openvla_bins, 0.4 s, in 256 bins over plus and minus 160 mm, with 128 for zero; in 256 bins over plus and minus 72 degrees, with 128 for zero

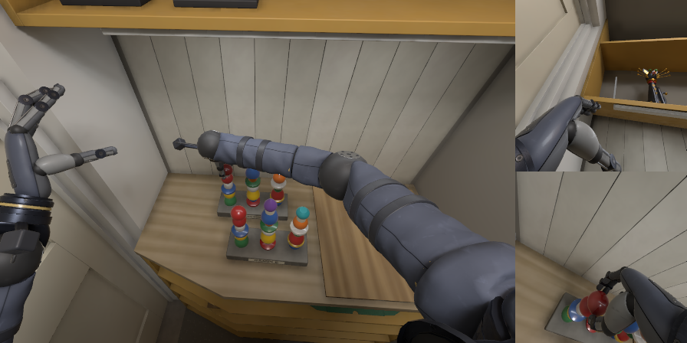R -106 -9 784, 0 68 73, 18 -72 67, 46, tips 15 15 124, 24 77 125, 6 76 125, -10 43 56, -22 42 51. L -293 -81 394, 49 -62 62, 48 78 40, 96, tips 15 12 123, 21 -106 124, 4 -106 125, -13 -107 122, -28 -104 102. Camera 788, 0 -68 -73

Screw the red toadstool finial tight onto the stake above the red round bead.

128 128 128 128 78 74 131 128 128 128 128 128 128 128 129 128 128 127 130 128 127 130 128 128 128 128 128 128 255 128 128 128 128 128 128 128 128 128 128 128 128 128 128 128
